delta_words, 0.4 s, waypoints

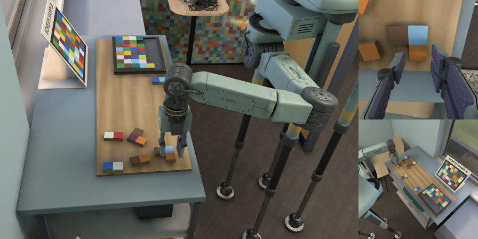R 49 824 795, 0 100 0, 98 0 19, 38. Base. Camera 879, 6 66 75, 100 -9 0

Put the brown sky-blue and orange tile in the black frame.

R down 19 away 1 tipaway 0
